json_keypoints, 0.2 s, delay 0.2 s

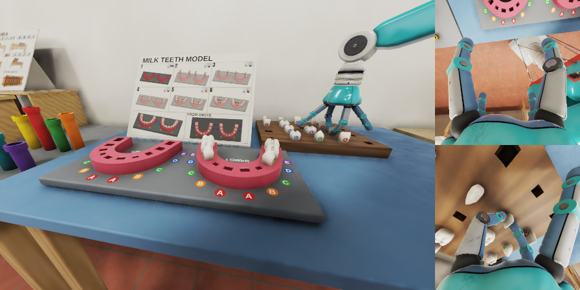R 369 -559 844, 0 1 -100, -78 62 0, 12, tips 0 -12 123, 96 0 108, 0 13 123, -96 0 109. L 391 91 1091, 0 0 -100, 0 -100 0, 126, tips 0 73 123, 73 0 123, 0 -73 123, -73 0 123. Base. Head -29 23. Camera 159 -44 975, 81 -44 -39, -48 -88 0
{"right": {"points": [368.9, -560.3, 963.5, 381.6, -569.4, 843.4, 356.5, -549.3, 843.6], "thumb": [0.0, -12.2, 122.9], "index": [96.3, 0.0, 108.3], "middle": [0.0, 13.3, 123.2], "ring": [-96.3, 0.0, 108.5]}, "left": {"points": [391.1, 90.5, 1210.7, 390.9, 17.5, 1090.7, 390.9, 163.6, 1090.7], "thumb": [0.0, 72.7, 123.1], "index": [72.8, 0.0, 123.1], "middle": [0.0, -72.8, 123.1], "ring": [-72.8, 0.0, 123.1]}, "base": [0.0, 0.0, 0.000], "head": [-0.498, 0.401]}

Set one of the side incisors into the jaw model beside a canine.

{"right": {"points": [368.8, -560.2, 965.7, 376.8, -565.4, 845.7, 361.2, -552.9, 845.7], "thumb": [0.0, -5.6, 119.9], "index": [93.3, 0.0, 110.8], "middle": [0.0, 3.8, 118.8], "ring": [-94.7, 0.0, 110.1]}, "left": {"points": [390.8, 90.4, 1210.7, 390.8, 17.4, 1090.7, 390.8, 163.5, 1090.7]}}
